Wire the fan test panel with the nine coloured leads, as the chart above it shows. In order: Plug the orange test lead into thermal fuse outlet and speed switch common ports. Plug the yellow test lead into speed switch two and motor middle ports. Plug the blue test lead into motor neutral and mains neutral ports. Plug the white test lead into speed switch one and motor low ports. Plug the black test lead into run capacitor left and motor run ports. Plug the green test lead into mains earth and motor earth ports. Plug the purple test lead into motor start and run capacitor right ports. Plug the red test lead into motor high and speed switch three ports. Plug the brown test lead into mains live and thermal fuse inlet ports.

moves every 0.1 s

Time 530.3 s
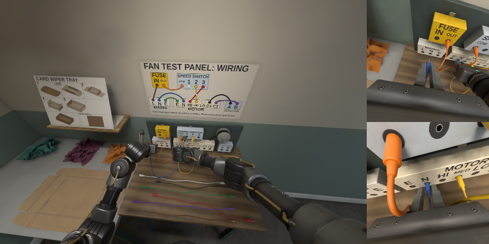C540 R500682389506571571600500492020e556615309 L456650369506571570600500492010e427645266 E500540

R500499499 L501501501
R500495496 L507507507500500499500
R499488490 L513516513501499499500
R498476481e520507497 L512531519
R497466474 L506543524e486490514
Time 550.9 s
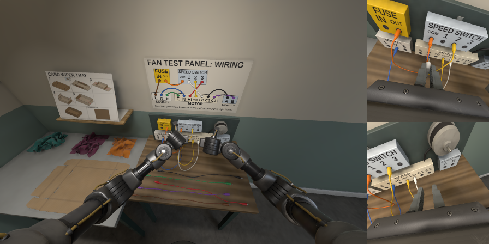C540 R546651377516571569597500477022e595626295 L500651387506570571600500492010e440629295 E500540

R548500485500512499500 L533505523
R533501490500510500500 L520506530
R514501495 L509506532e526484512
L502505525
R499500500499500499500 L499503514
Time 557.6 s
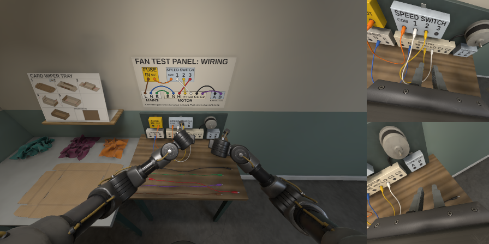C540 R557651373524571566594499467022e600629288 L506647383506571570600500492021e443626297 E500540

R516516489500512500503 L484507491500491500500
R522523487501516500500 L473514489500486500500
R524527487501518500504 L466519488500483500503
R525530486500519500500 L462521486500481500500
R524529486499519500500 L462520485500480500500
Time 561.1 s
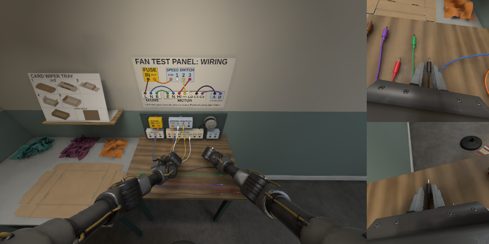C540 R581698361571571500499500400022e575627299 L451698359431571515521500598021e450629294 E500540

hold
R500500500500500500478 L499501500500500500479
R500500500
hold
hold
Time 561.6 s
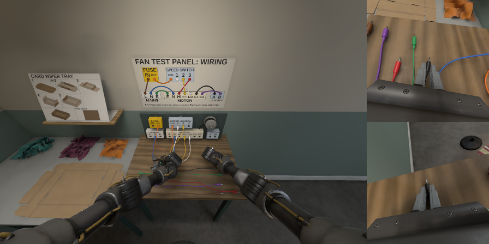C540 R580698361571571500499501400010e574627299 L451698359431571515521500598011e450629294 E500540

hold
hold
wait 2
R498494499 L501494499
R497487498500498500500 L502487499500501499500
R496481498500492500500 L504481499500505500500
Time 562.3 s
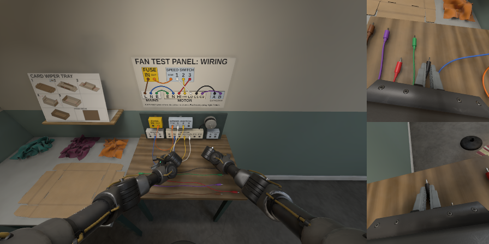C540 R580695361570571501501501400010e577628297 L451695358431571515521500598010e447629294 E500540

R496479498500486500500 L505478498500508500500
R496480497499482500500 L505480498500510500500
R497482497499481499500 L504482499500511500500
R497483498500481499500 L505484500499512500500
R498482499500481500500 L506482500499512500500
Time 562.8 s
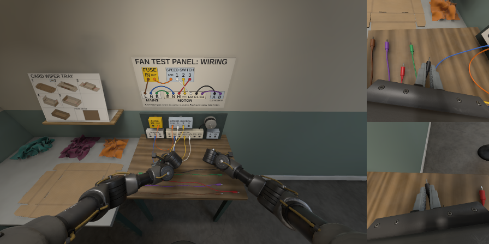C540 R577685360567571523532500405010e592630291 L454685358435571528540500592010e434628297 E500540

R499480499500481500500 L508479499500513500500
R500478498500481500500 L511477499500514500500
R502474497500481500500 L514474498500515500500
R503471498500481500500 L516471498500516500500
R505469497500482500500e527495485 L519469498500518500500
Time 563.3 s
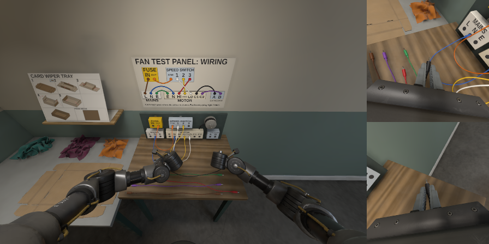C540 R578672359555571545563500422010e606628285 L461672357445571544563500578010e423622300 E500540

R505467497500481499500 L522467499500519500500e490485511
R505467496500481499500 L525467498500519500500e494486511
R504469496500481500500 L527470497500518500500e498490509
R501473496500481500500 L533474497500518500500e505493507
R496478495500481500500 L540478497500519500500e512496505
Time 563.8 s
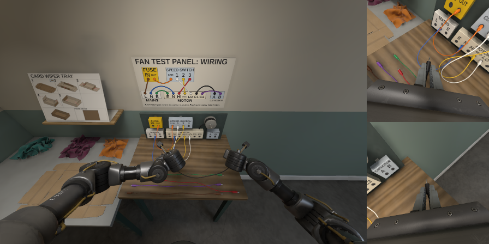C540 R580657357538571559584500446010e616630273 L473657356462571559584500555010e421616305 E500540

R491485494500482500500 L548485497500519500500e521501503
R488491494500482500500 L553492496500518500500e528505501
R486495494501483500500 L557497495500517500500e533507499
R484497494501484500500 L559499495500517500500e535507496
R483497494501483500500 L559500495500517499500e535508494
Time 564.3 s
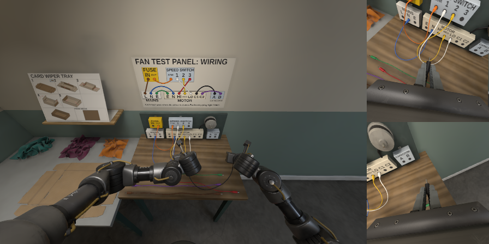C540 R573650353515571569598499480010e608640259 L503652354484571569598501521010e436618306 E500540

R483497494500484500500 L557500495500516499500
R486497494501488500500 L545500495500513499500
R491497496501492499500 L531499497500510499500
R497501497500495499500 L517500499
L506500500500502500500
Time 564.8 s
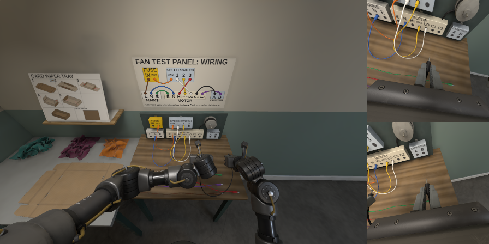C540 R567650351500570571600499501010e571651247 L525651353500571570600500501010e450621302 E500540

hold
R501499500 L500500500
hold
hold
B509500500
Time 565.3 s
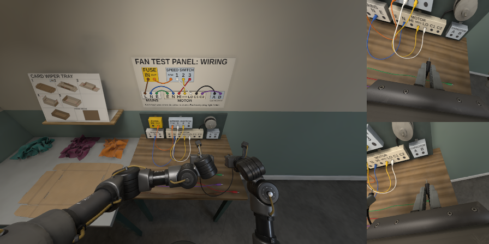C540 R567650351500570571600499501010e569651247 L525651353500571570600500500010e450621302 E500540

B523500500
B538500504
B549501507
B554501507
R499501503499500500500 B553501505
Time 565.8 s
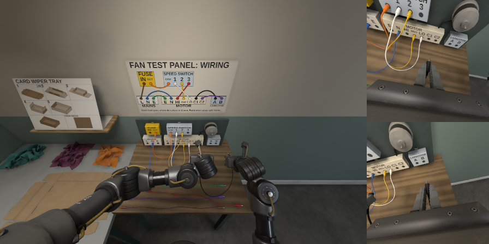C540 R567650350500571571600499501010e569651246 L525652353500571570600500500010e449621301 E500540

B546501504
B534501503
B518501502
L500498496501500500500
hold
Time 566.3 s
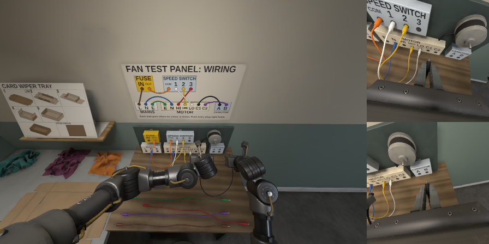C540 R567650350500571570600500501010e567651246 L525652352500572570600500500010e449621301 E500540

hold
L500499500
hold
hold
hold
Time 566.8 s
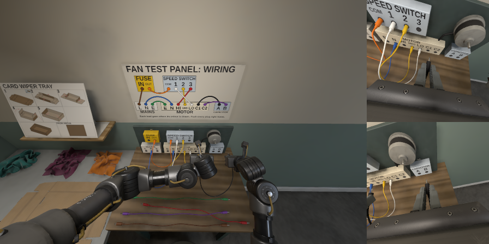C540 R567650351500571570600500501010e567651247 L525652353500571570600500500010e449621302 E500540

R499499498
hold
hold
B500500500
hold
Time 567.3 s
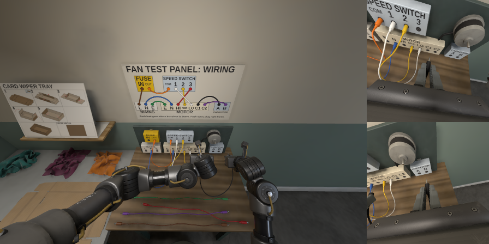C540 R567650351500571571600500501010e567651247 L525651353500571570600500500010e449621302 E500540

hold
hold
hold
hold
hold
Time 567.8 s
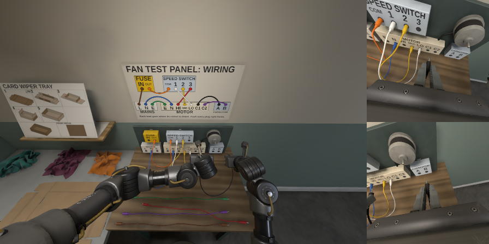C540 R567650351500571571600500501010e567651248 L525651353500571570600500500010e449621302 E500540

hold
hold
hold
R500500501 L499504511
R500500503 L499512523
R500500505 L500527529
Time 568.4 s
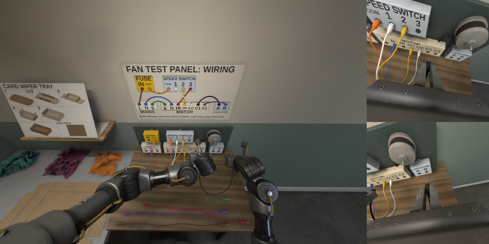C540 R567650351500571571600500501010e568651248 L524654358500571570600500500010e450623301 E500540

R500500506 L500541528
R500500506 L500547527501500499500
R499500506 L500548524
R499500506 L500543519
R500499506 L500536514
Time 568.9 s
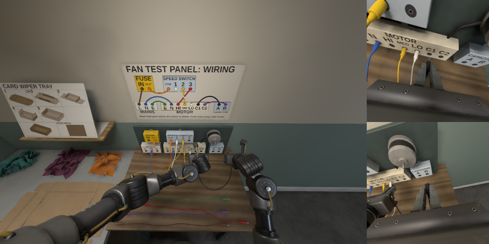C540 R567650355500571571600499501010e572650251 L524677371500571570600500501010e458626296 E500540

R499499505 L500521509
R499500504 L500508505
L500501502
hold
L500499500
hold
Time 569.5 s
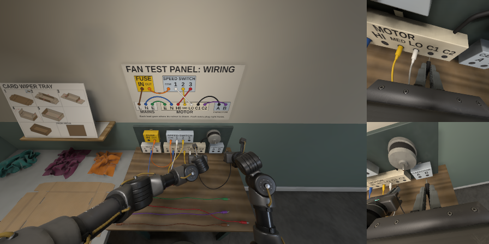C540 R567650356500571571600500501010e573650253 L524682374500571571600499500010e461626295 E500540

hold
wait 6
L500500503
L501500506
L501500507
L500500507
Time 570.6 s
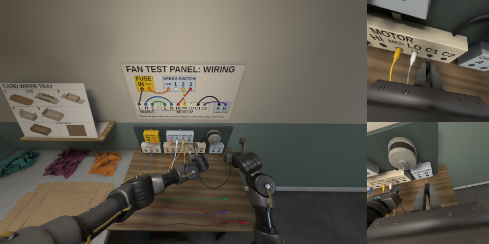C540 R567650356500571571600500501010e573650253 L525683376500571571600499500010e462625296 E500540

L500500507
L500500506
L500500504
hold
L500500503
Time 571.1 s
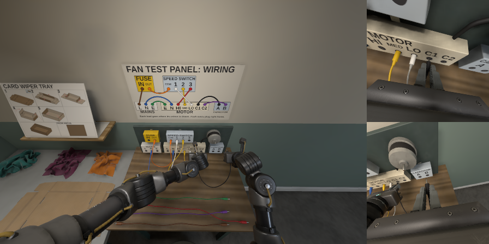C540 R567650356500571571600500501010e573650253 L525683379500571570600500500010e464624297 E500540

hold
hold
L500500505
L500500509
L500500512
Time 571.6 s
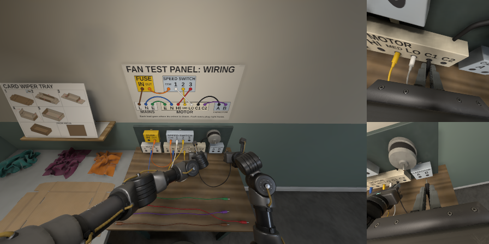C540 R567650357500571571600499501010e573650253 L525683380500571570600500501010e465623297 E500540

L500500515
hold
hold
L500500506e502501498
L499500503
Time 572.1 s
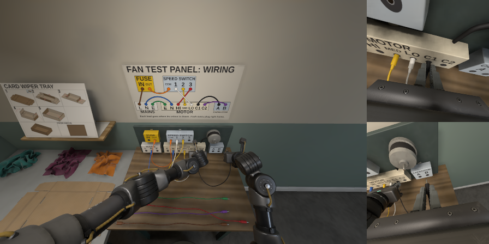C540 R567650357500571571600500501010e573650253 L525683381500572569600500500010e466622298 E500540

R500501502 L500500501
L500500499
hold
hold
hold
hold
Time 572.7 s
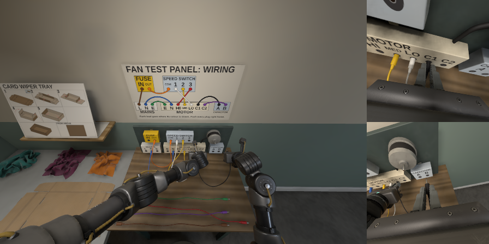C540 R567650356500571571600500501010e573650253 L524683380500571571600499500010e465623296 E500540

L500500499500500500511
hold
hold
hold
hold
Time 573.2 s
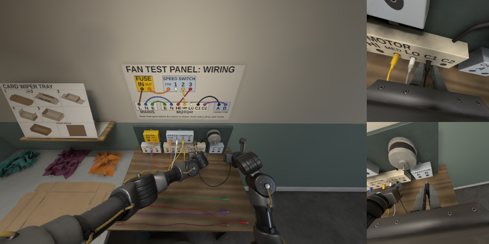C540 R567650356500571571600500501010e573650253 L525683380500571571600499500021e465623296 E500540

L499495496
L499487489
L499475480
L500464473
R493499502 L499458469
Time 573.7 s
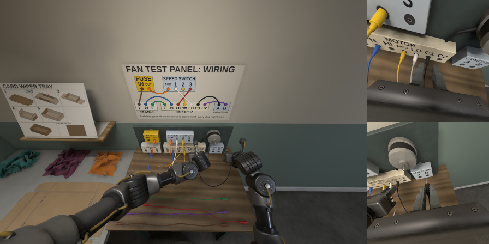C540 R567650356500571571600500501010e573650253 L525670371500571571600499500021e457625297 E500540

R483500504500501501500 L497455468
R477509510 L488459469500498501500
R474524516 L476465473500496501500
R480536521 L462475480500494501500
R489543523 L449485487500492501500
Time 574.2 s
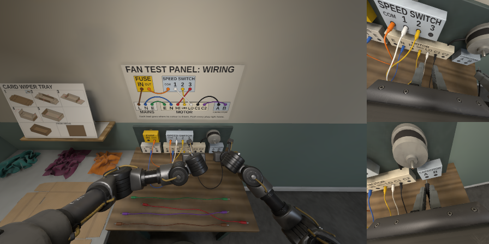C540 R556661364501571571600500499010e604639267 L512652356496570571600500506021e441622302 E500540

R495544522 L441493492500490500500e456491507
R498542520 L440497494500490500500e455491504
R500538517 L441500495500491501500e455491500
R500533514 L442500496500491501500e455491497
R500523510 L441500496500490500500e455490494
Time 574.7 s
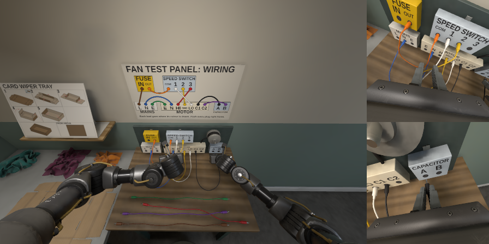C540 R556681374500571570600500500010e604636274 L481651353484570569597500523021e417617303 E500540

R499511506 L440500495500490500500e455490491
R499502503 L444500495500491501500e459491489
L452500496500493501500e466492488
L468500498500495501500e477494491
L486500499e490497496
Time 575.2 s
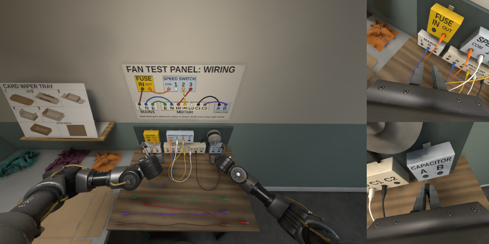C540 R556682375500571571600500500010e604636275 L458651351475570567594500535021e398613298 E500540

L498500500e498500500
R500500500 Le501500501
hold
hold
hold
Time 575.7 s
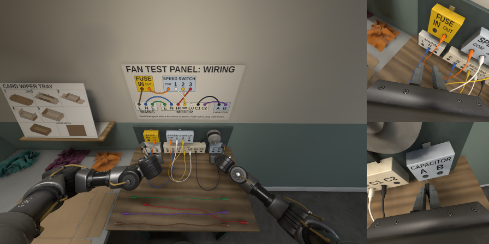C540 R556682375500571571600500500010e603636275 L457651350475570567594501535021e397613298 E500540

hold
R500500500
hold
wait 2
R499500502
R499500505
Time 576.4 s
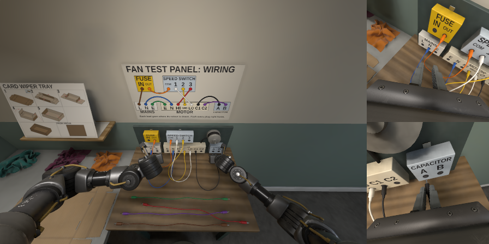C540 R556682375500571571600500500010e603636275 L457651350475570567594501535021e397613298 E500540

R500500507
R501500507
R500500506
R500500506
hold
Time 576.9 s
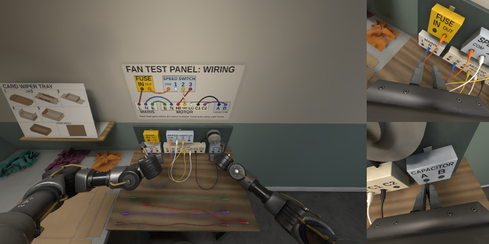C540 R556683378500571570600500500010e601636277 L457651351475570567594501535021e397613298 E500540

hold
R499499503
hold
R500499504
R500499507
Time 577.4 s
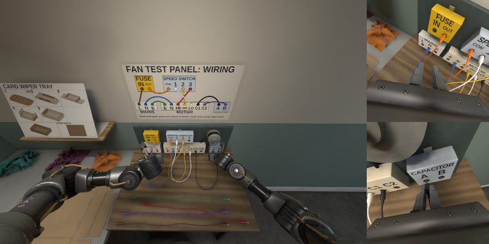C540 R556683379500571570600500500010e601636278 L457651351475570567594501535021e397613298 E500540

R500499511
R500499512
R500499514
R500499514
R500499510
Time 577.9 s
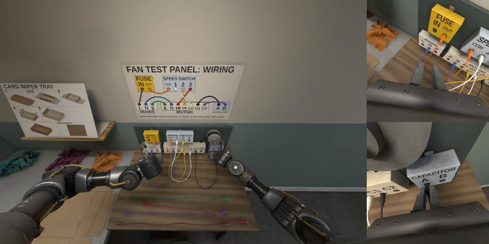C540 R556683382500572569600500500010e599635281 L457651351475570567594501535021e397613299 E500540

R500499507
R500499503
R500499500
R499499499
R499499498
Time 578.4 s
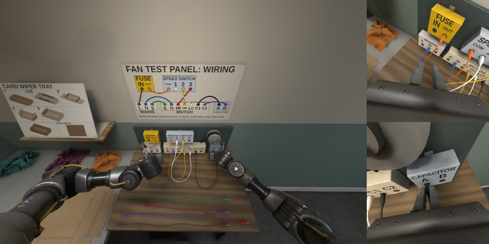C540 R556682380500571570600500500010e600635278 L457651350475570567594501535021e397613297 E500540

hold
hold
R500499499
hold
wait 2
R500499499500500500511
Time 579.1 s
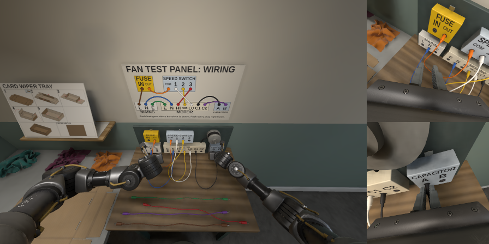C540 R556682380500571571600500500010e601635278 L457651350475570567594501535021e397613297 E500540

hold
hold
hold
R500499498
R500494494
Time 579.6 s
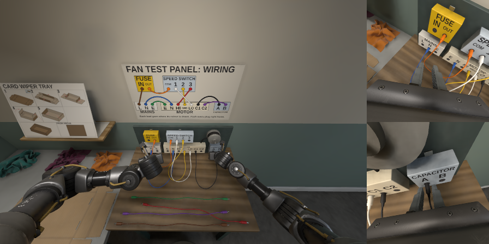C540 R556682380500571570600500500021e601635278 L457651350475570567594501535021e397613298 E500540

R499486487
R499476480
R500468475
R500463473
R500461473e504506483
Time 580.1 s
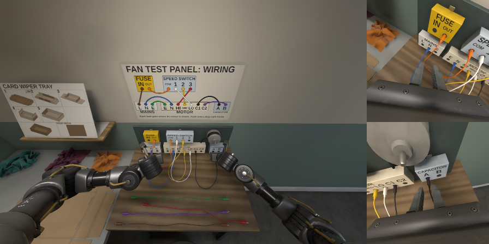C540 R556669370500571571600501500021e607635273 L457651350475570567594501535021e397613298 E500540

R499460472e493512479
R499463474e480518478
R500470480e474519482
R500480486e475515485
R500491494e487508492
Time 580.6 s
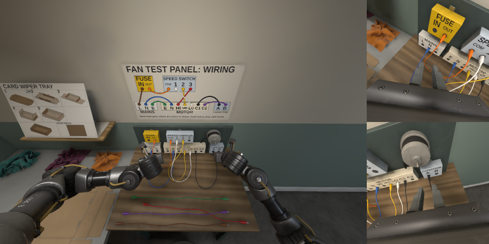C540 R556652358500571571600501500021e597643262 L457651350475570567594501535021e397613298 E500540

Re498502499 L500500500
hold
R501500500
hold
hold
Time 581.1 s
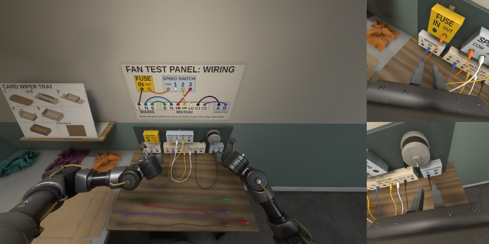C540 R556651357500571570600500500021e596644261 L457651350475570567594501535021e397613297 E500540

B498500500
B489500500
B475500500
B461500500
B450500501
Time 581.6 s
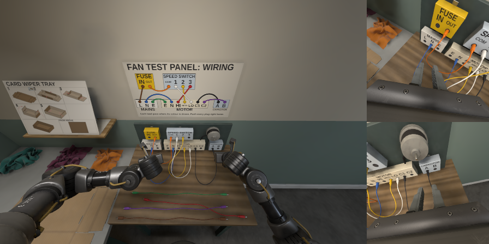C541 R556652356500571570600500500021e596644256 L457652349475571566594501535021e397612292 E500540

B443500501
B440500500
B442500500
B447500500
B458500500
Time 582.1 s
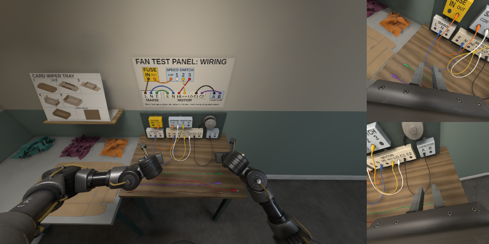C540 R556651357500571571600500500021e596644262 L457651351475570567594501535021e397613298 E500540

B470500500
B485500500
hold
hold
hold
